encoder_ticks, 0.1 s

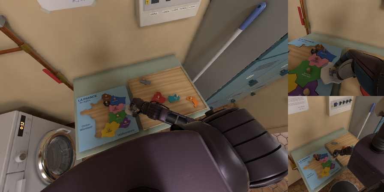R joints -6 33 -41 126 1 -55 72, 345 -28 950, 6 52 -85, 99 -10 0, 1, tips 13 30 105, 13 50 105, 6 38 53, -8 36 47, -18 35 43. Torso joints 845. Camera 109 -24 1546, 43 -15 -89, -34 -94 0
1979,2421,1585,3481,2055,1426,2866,1,13,30,105,13,50,105,6,38,53,-8,36,47,-18,35,43,845

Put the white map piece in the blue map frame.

2158,2429,1472,3390,2266,1478,2715,0,14,40,102,14,41,102,6,38,53,-8,35,48,-18,35,43,845
